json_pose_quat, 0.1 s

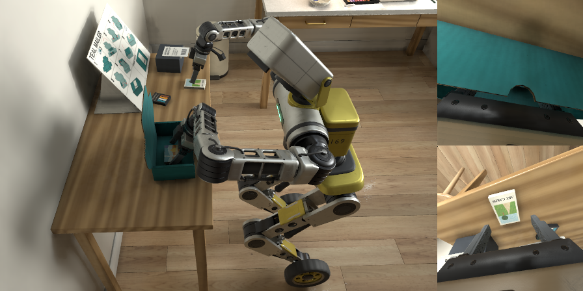R 391 -414 64, 31 -3 -95, 13 99 1, 86. L 472 -9 22, 56 1 -83, -3 100 0, 97. Base. Camera 357 860 985, -4 -68 -73, -100 6 0
{"right": {"position": [0.391, -0.414, 0.064], "rotation": [0.159, 0.064, 0.985, -0.006], "gripper": 0.086}, "left": {"position": [0.472, -0.009, 0.022], "rotation": [0.294, -0.014, 0.956, 0.003], "gripper": 0.097}, "base": [0.000, 0.000, 0.000]}

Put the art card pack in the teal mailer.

{"right": {"position": [0.388, -0.418, 0.040]}, "left": {"position": [0.469, -0.009, 0.061]}}
